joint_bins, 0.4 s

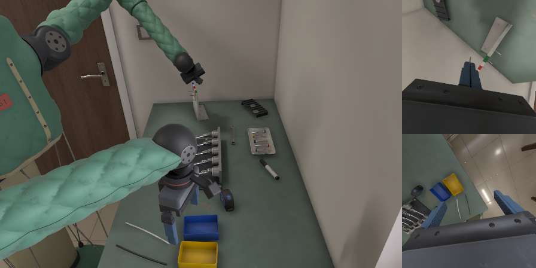R joints 94 40 -97 105 -89 84 -115, 764 -123 333, 0 0 -100, 0 -100 0, 110. L joints 28 108 -64 122 42 -71 -10, 421 810 229, 6 67 -74, -77 -45 -46, 1. Torso joints 819. Base. Camera 1007 -537 883, -34 76 -56, 93 37 -6

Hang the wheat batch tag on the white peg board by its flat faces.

128 128 128 128 128 128 128 255 115 123 125 148 136 92 135 1 128 128 128 128
